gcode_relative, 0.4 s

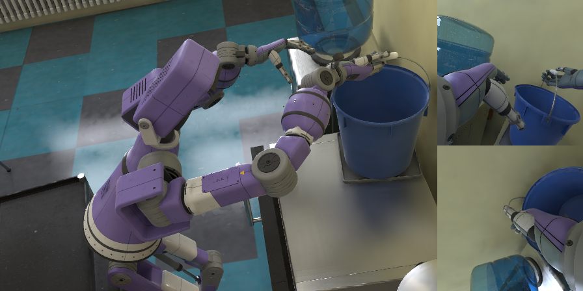R 680 173 416, 35 93 13, 77 -21 -60, 0, tips 64 96 80, 23 81 105, 4 84 111, -14 78 106. L 506 249 330, 70 -50 -51, -70 -62 -35, 96, tips 15 12 123, 21 -106 124, 4 -106 125, -13 -107 122. Camera 346 -1193 1457, -7 71 -70, 98 -7 -17

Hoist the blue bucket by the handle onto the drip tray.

T1 G91 G1 X-0.1 Y-0.3 Z-13.7
